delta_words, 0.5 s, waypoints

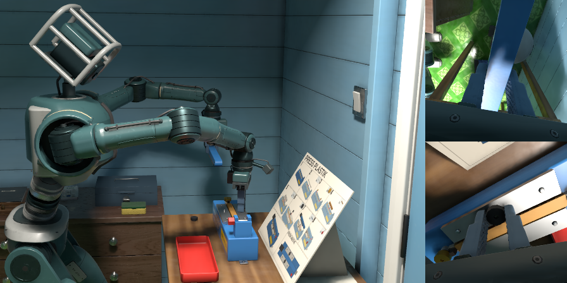R 99 580 1726, 0 100 0, -16 0 -99, 23. L 5 505 2188, 0 100 -1, 99 0 12, 25. Base. Camera 1477, 0 21 98, 100 -2 0

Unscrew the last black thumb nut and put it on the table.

R right 0 ccw 68 close 23 L up 1 close 25 B500500500
